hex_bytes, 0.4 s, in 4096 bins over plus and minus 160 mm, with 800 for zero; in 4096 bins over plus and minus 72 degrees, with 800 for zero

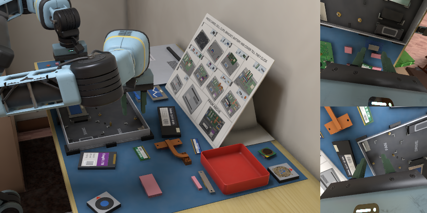R -73 660 1125, 0 100 0, -97 0 -23, 44. L -305 684 1400, 0 100 0, -94 0 -35, 45. Base. Camera 734, 0 50 87, 100 -1 0

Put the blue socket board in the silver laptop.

BF23998077FC7F4861A967FD800806800800800970800800800
